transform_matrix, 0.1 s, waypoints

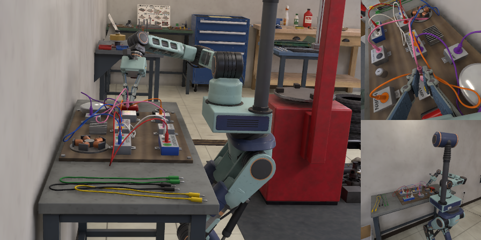R 406 6 96, 13 67 -73, 98 -19 0, 11. Base. Camera 440 2002 548, -12 -96 -25, -99 11 5
matrix: 0.141 0.982 0.126 0.406 0.719 -0.189 0.669 0.006 0.681 -0.004 -0.733 0.096; gripper: 0.011
base: 0.000 0.000 0.000

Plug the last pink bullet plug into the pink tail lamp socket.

matrix: 0.142 0.982 0.127 0.405 0.722 -0.190 0.666 0.005 0.678 -0.003 -0.735 0.090; gripper: 0.000
